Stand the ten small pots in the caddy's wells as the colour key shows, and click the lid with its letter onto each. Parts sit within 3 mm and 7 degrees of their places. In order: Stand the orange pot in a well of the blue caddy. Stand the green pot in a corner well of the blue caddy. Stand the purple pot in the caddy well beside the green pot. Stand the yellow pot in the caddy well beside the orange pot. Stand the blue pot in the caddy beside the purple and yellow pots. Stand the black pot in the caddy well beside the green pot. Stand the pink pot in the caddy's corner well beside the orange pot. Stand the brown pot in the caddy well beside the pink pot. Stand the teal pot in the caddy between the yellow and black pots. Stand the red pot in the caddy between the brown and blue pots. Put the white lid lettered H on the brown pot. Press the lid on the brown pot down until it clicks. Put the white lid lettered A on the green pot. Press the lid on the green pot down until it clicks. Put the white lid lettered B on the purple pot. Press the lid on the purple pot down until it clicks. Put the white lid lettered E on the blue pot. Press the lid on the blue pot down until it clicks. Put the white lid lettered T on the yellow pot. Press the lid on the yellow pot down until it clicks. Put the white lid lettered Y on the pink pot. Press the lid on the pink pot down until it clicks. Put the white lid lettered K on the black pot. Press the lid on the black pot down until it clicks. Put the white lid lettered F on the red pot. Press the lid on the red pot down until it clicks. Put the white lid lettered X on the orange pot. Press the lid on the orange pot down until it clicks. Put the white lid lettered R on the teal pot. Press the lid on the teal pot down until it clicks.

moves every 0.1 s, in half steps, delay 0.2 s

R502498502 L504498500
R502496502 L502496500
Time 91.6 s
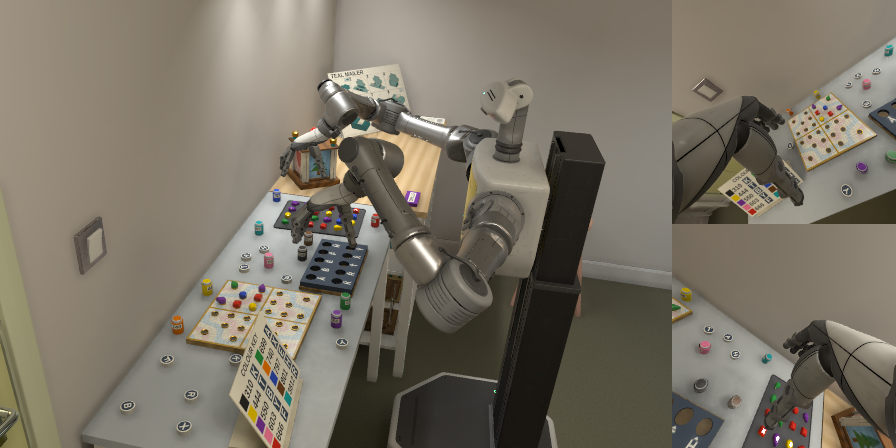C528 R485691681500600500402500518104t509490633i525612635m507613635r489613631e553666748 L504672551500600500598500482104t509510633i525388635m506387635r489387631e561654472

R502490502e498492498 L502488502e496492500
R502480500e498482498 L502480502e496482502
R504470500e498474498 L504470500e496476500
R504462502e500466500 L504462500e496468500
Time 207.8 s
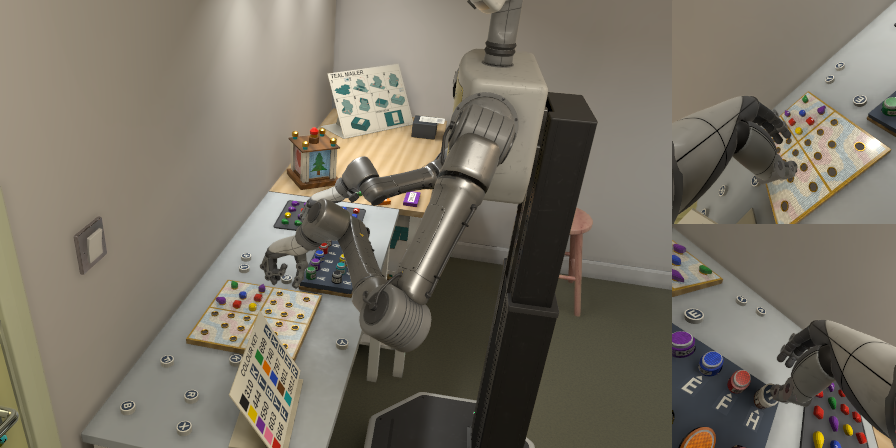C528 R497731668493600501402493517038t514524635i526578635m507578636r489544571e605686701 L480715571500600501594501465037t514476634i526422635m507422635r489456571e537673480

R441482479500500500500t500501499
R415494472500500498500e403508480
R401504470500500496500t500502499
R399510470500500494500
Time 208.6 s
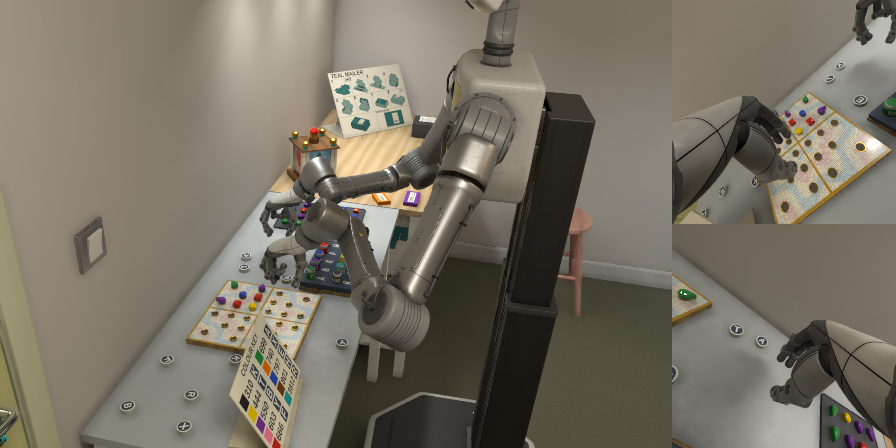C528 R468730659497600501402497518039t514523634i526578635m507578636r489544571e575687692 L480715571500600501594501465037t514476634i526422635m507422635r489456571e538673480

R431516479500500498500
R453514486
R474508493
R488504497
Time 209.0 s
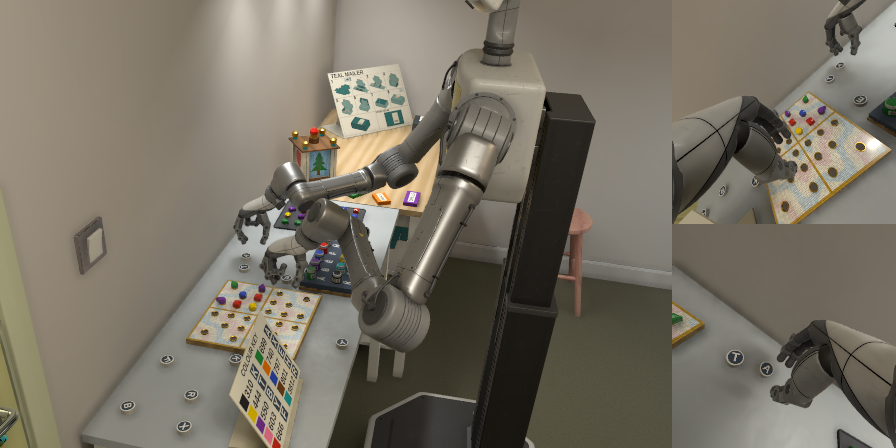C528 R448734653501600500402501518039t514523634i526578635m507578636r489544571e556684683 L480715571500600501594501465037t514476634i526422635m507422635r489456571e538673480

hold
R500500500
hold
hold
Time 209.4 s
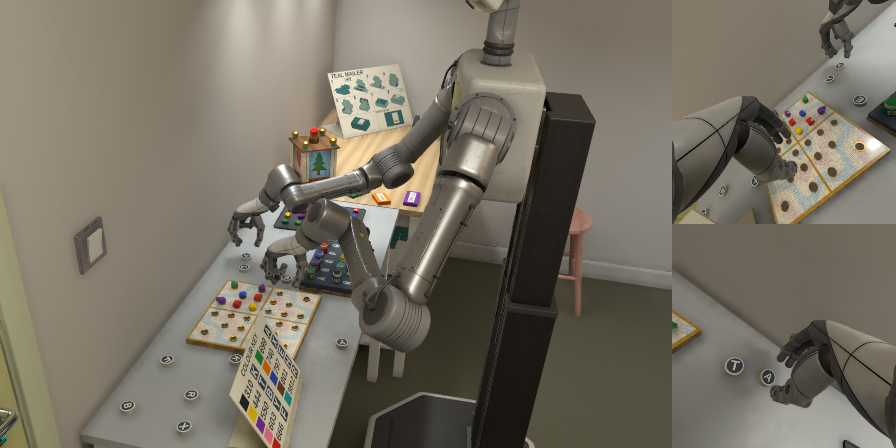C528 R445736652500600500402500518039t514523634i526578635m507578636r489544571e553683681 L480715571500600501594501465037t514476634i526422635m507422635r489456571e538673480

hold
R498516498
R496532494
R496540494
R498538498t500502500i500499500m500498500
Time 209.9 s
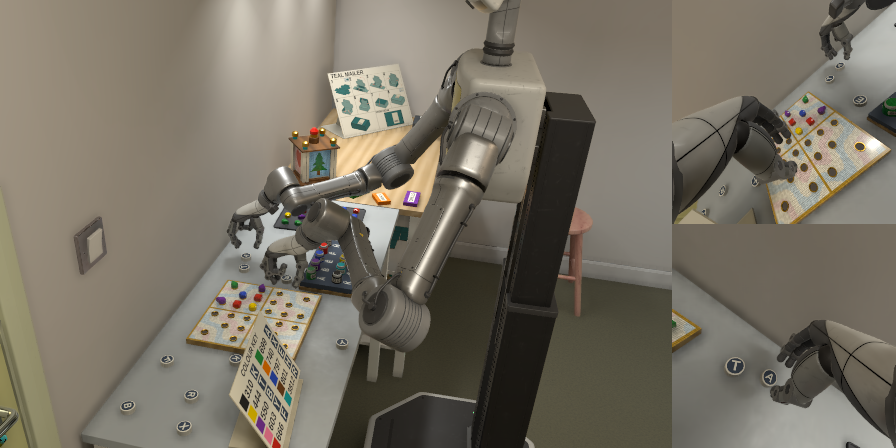C528 R445738652501600500402501518039t514523634i526578635m507578636r489544571e552683680 L480715571499600501594501465037t514476634i526422635m507422635r489456571e538673480

R500528500500500502500t501505500i500496500m500495500
R502516500i500496500m500495500
R504506500t501505500i500495500m500494500
Rt501504500i500496500m500494500
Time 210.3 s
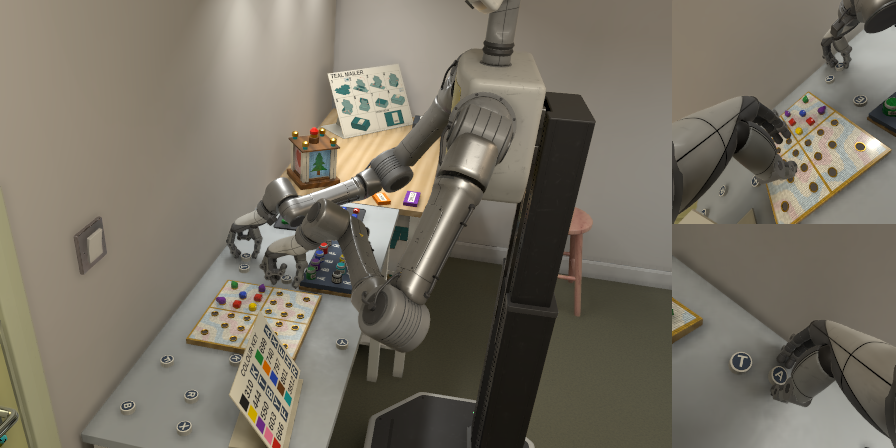C528 R444745651500600500402500518035t514525634i526577635m507576636r489544571e552684676 L480715571500600501594501465037t514476634i526422635m507422635r489456571e538673480

Rt501504500i500496500m500494500
Rt500499500i500495500m500500499
Rt500501500i499500500m500498499
Rt501508498i499498499m500495498
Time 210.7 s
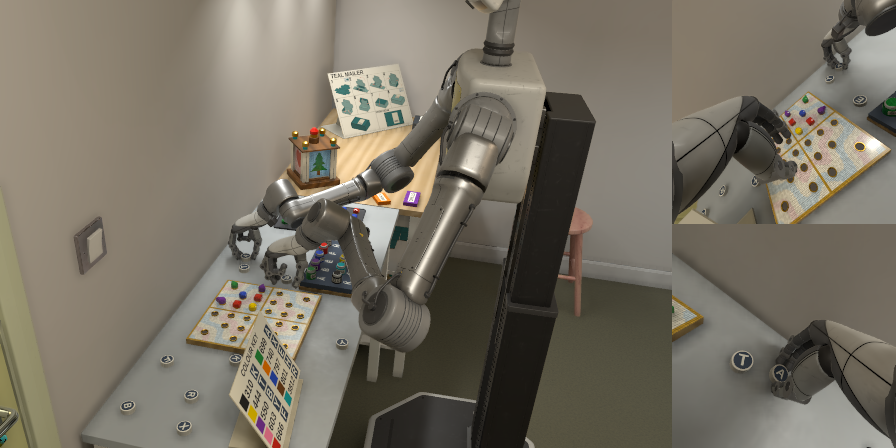C528 R444746651500600500402500518026t515529634i526571635m507570636r489544571e552684676 L480715571500600501594501465037t514476634i526422635m507422635r489456571e538673480

Rt502515496i499496498m500493498r500500497
Rt501514497
R502496500t501513497i499495499m499493498r500500497
R502482500t501512497r500500497
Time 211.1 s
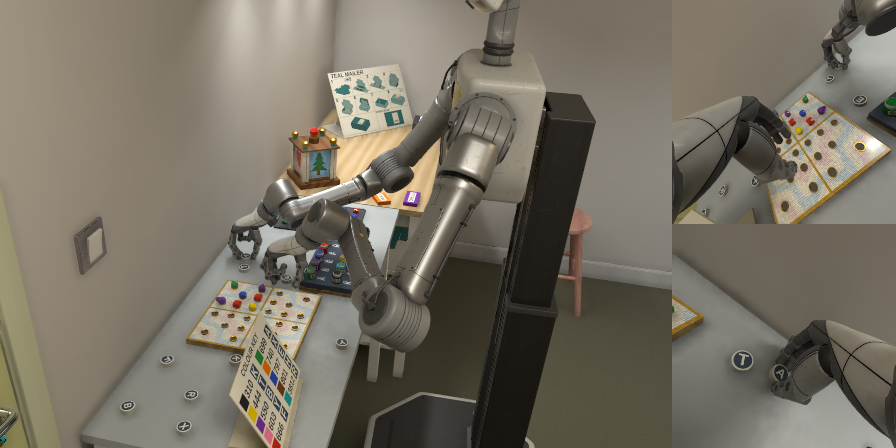C528 R444746651500600500402500518024t515530634i525571635m507569635r489544569e552684676 L480715571500600501594501465037t514476634i526422635m507422635r489456571e538673480

R504464500t501512497i499494499r500500497
R516444493t501512497m500493497r500500497
R533430483t501512497r500501497e515502521
R559434467t501513496r500501497e529510517
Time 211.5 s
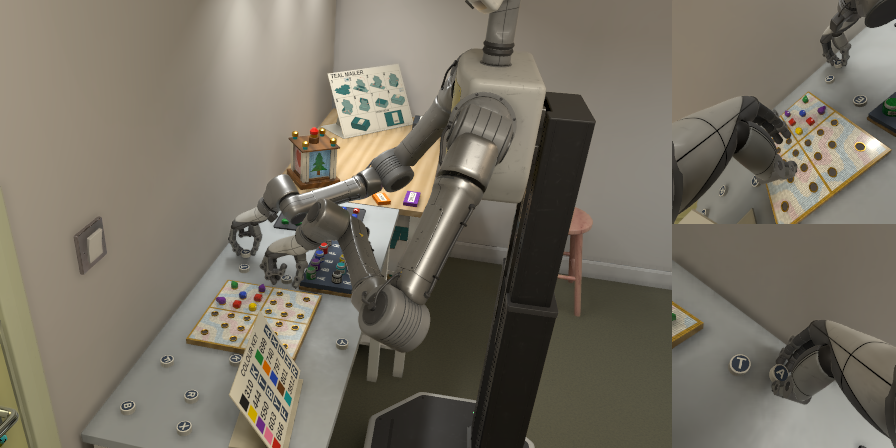C528 R444743651500600500402500518023t515530634i525571635m506569636r489544566e552684677 L480715571500600501594501465037t514476634i526422635m507422635r489456571e538673480

R578448456t501515496i499493498m500492497r500501497e542520504
R590462448t501517496i499492498m500491497r500501498e550526494
R594468446t501517496e552526490
R594472446t501517496r499502499e551524484
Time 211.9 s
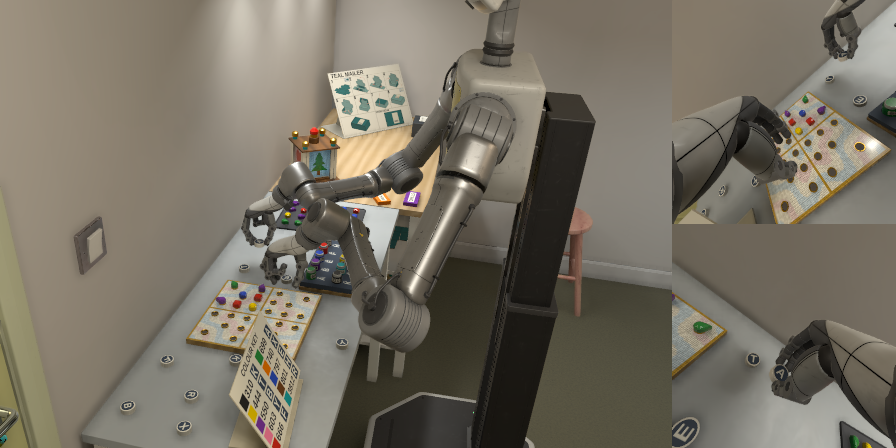C528 R457728643499600500402499518023t515530634i525570635m506569635r489545561e559687680 L480715571500600501594501465037t514476634i526422635m507422635r489456571e538673480

R594474446t500517495m500491496e549522480
R594480446t500517495e549520478
R592486448t500517495e549518476
R580494454t500517495e543516478
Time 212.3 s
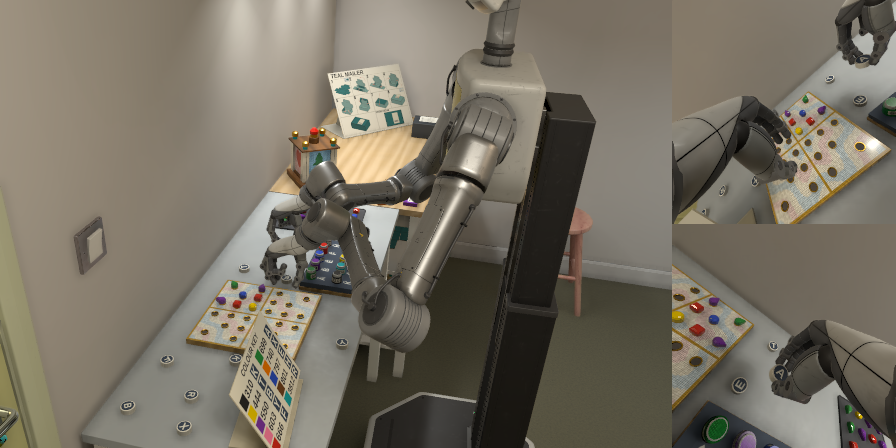C528 R477723631499600500402499518023t515530634i525570635m507569635r488547560e572692678 L480715571500600501594501465037t514476634i526422635m507422635r489456571e538673480

R562502463t500517495
R541506476t500517495
R523506487t500517495
R514504495t500517495
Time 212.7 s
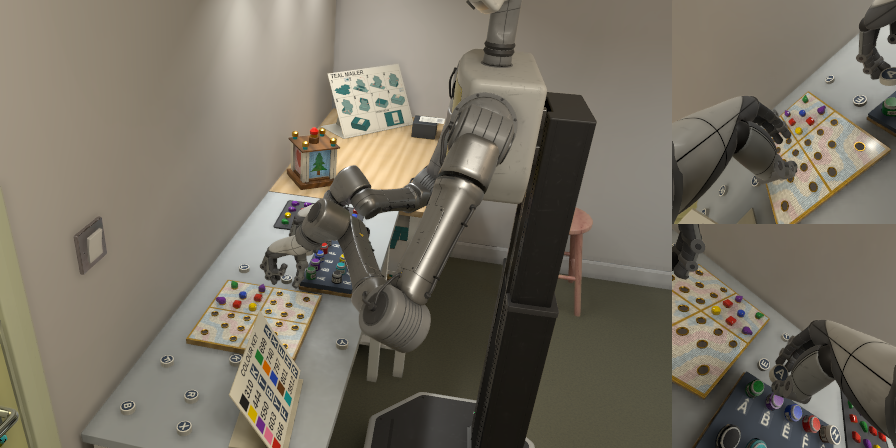C528 R491722623499600500402499518023t515530634i525570635m507569635r488547560e582696673 L480715571500600501594501465037t514476634i526422635m507422635r489456571e538673480

Rt500517495
R504500500t500517495
Rt500517495
Rt500517495
Rt500517495
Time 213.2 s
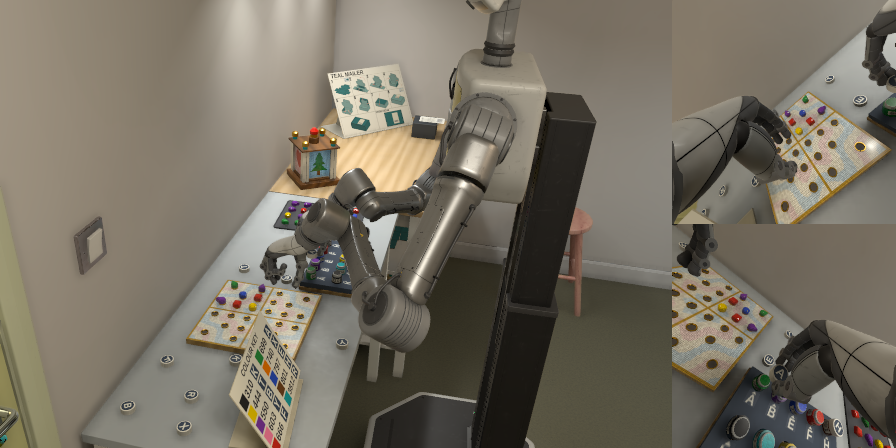C528 R495723621500600500402500518023t515530634i525570635m507569635r488547560e584696672 L480715571500600501594501465037t514476634i526422635m507422635r489456571e538673480

Rt500517495
Rt500517495
R502502500t500517495
R500518498t500517495
R500534494t499517495
R500538496t499517495
R502536498t499517495
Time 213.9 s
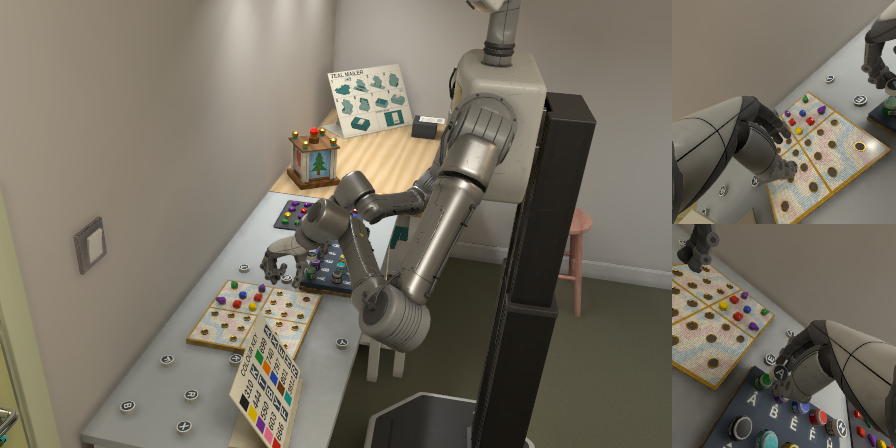C528 R494726621500600500402500518023t515530634i525570635m507569635r488547560e585697672 L480715571500600501594501465037t514476634i526422635m507422635r489456571e538673480

R502528500t499517495
R502518502t499513497i500495499m500493498e500498504
R502512502t500504499i500498499m500498499e498498506
R502510502t500499500i499500500m500501500
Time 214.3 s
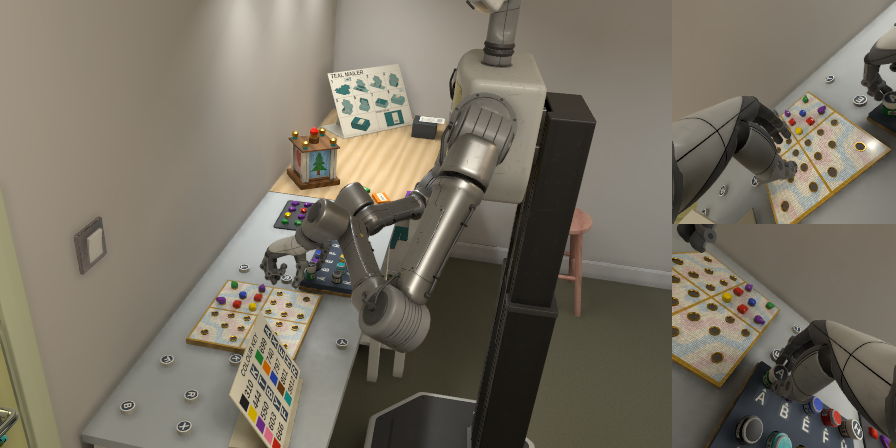C528 R494732620500600500402500518023t515530634i525570635m507569635r488547560e586697671 L480715571500600501594501465037t514476634i526422635m507422635r489456571e538673480

R502506500i499501500
Ri500501500m500501500
Rt500499500i500501500m500501500
Rt500497500i500503500m500503500
R502500502t499494500i500506500m500508500r500499503
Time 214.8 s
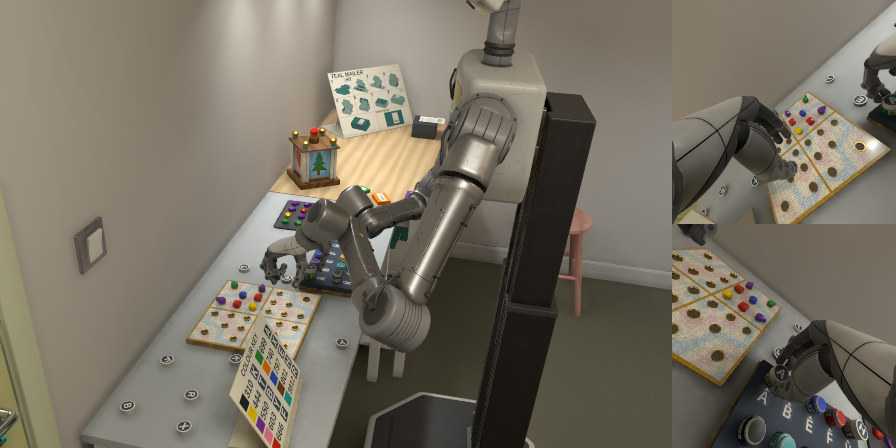C528 R494735620500600500402500518027t515528634i525572635m507571636r488547560e586697672 L480715571500600501594501465037t514476634i526422635m507422635r489456571e538673480

R502494502i500506500r501497507
R502488502t500497500i500503500m500504500r501497507
R500478500r500498506
R496470500500500502500r500500504
